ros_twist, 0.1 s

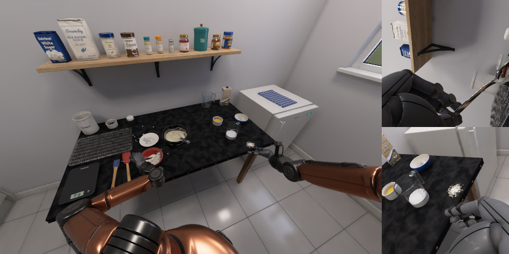R 562 -89 239, 25 87 -43, 80 -44 -41, 81, tips 13 -10 103, 18 89 104, 3 90 105, -11 90 102. L 306 508 144, -7 81 -58, -48 -54 -70, 0, tips 12 -33 104, 21 -42 105, 4 -44 105, -8 -36 47. Camera 57 35 759, 68 31 -66, 41 -91 0

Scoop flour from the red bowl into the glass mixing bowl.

right_twist: {linear: {x: 0.000, y: 0.000, z: 0.000}, angular: {x: 0.00, y: 0.00, z: 0.00}}
right_gripper: {position: 0.081}
right_thumb: {thumb_x: 0.000, thumb_y: 0.000, thumb_z: 0.000}
right_index: {index_x: 0.000, index_y: 0.000, index_z: 0.000}
right_middle: {middle_x: 0.000, middle_y: 0.000, middle_z: 0.000}
right_ring: {ring_x: 0.000, ring_y: 0.000, ring_z: 0.000}
left_twist: {linear: {x: 0.019, y: -0.014, z: -0.095}, angular: {x: 0.06, y: 0.33, z: 0.12}}
left_gripper: {position: 0.000}
left_thumb: {thumb_x: 0.000, thumb_y: 0.000, thumb_z: 0.000}
left_index: {index_x: 0.000, index_y: 0.000, index_z: 0.000}
left_middle: {middle_x: 0.000, middle_y: 0.000, middle_z: 0.000}
left_ring: {ring_x: 0.000, ring_y: 0.000, ring_z: 0.000}
